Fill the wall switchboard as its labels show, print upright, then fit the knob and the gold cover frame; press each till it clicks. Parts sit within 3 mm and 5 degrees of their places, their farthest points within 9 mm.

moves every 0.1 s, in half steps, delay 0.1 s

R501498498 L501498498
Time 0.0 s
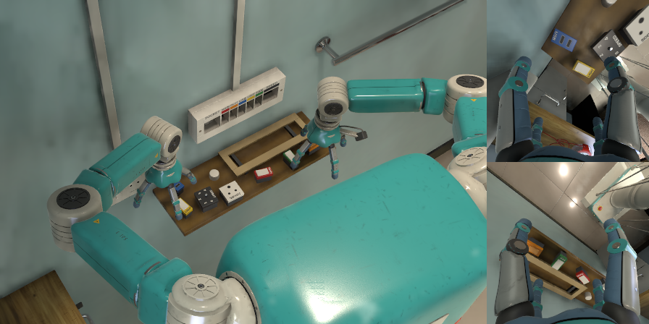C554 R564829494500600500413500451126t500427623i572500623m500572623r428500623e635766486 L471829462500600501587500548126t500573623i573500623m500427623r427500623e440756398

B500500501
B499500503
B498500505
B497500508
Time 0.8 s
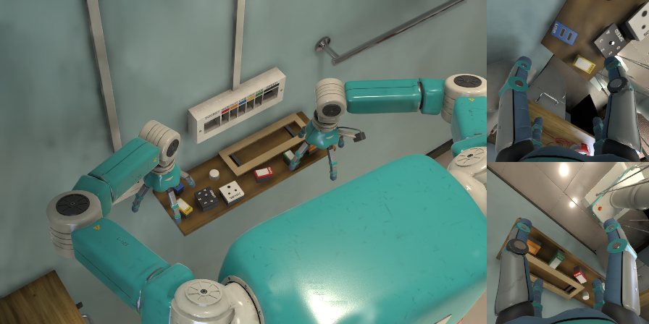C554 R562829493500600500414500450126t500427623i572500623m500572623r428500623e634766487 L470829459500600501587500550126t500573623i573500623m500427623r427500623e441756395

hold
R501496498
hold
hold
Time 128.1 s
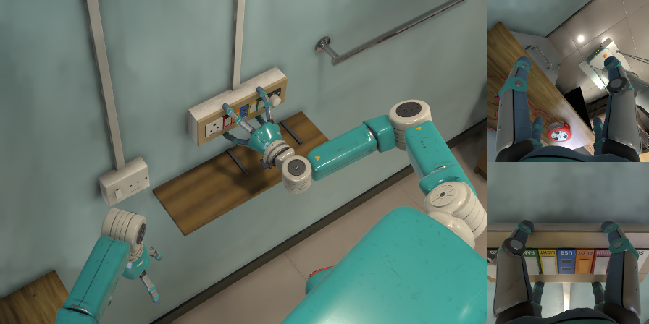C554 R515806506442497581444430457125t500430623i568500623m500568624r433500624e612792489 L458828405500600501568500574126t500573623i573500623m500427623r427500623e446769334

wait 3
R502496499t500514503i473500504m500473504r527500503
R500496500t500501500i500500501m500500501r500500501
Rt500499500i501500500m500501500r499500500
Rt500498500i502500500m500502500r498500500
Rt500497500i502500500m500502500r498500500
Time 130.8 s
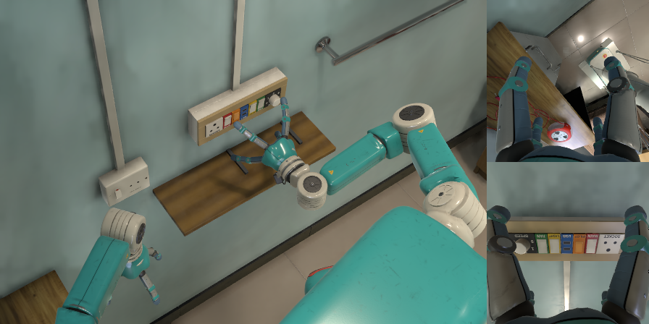C554 R523806495442496581444430457126t500408610i593500611m500593610r408500610e615795488 L458828405500600501568500574126t500573623i573500623m500427623r427500623e446769334

done
